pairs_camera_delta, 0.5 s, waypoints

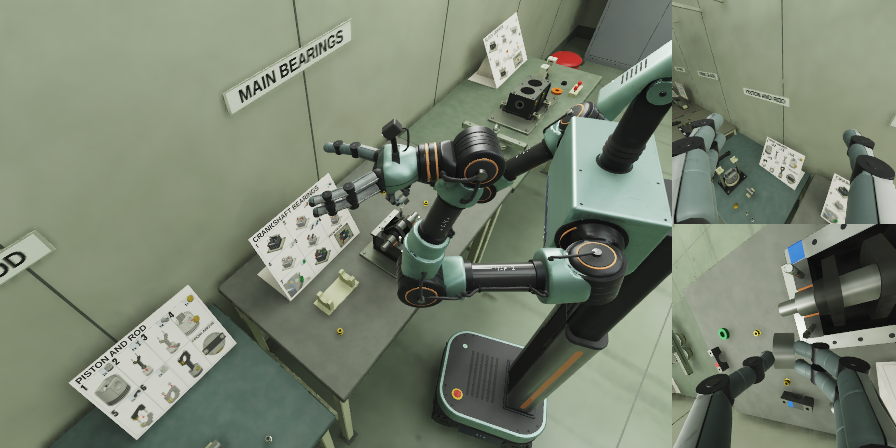R 256 -106 1512, 40 40 83, -72 69 1, 20, tips 0 -19 145, 12 18 146, -12 18 146. L -15 -81 639, -97 8 24, 11 -73 68, 126, tips 0 75 145, 12 -74 147, -12 -74 147. Base. Camera 1315, -7 -64 -77

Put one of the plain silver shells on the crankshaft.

R: position x=+2 y=+2 z=-6 rotation rx=+0.4 ry=+0.1 rz=-0.1 grip=-15 thumb thumb_x=+0 thumb_y=+8 thumb_z=-2 index index_x=+0 index_y=-7 index_z=-2 middle middle_x=+0 middle_y=-7 middle_z=-2 | L: position x=+3 y=+6 z=-6 rotation rx=+0.3 ry=-0.1 rz=+0.1 | base forward=-35 left=+13 turn_left=+11.8
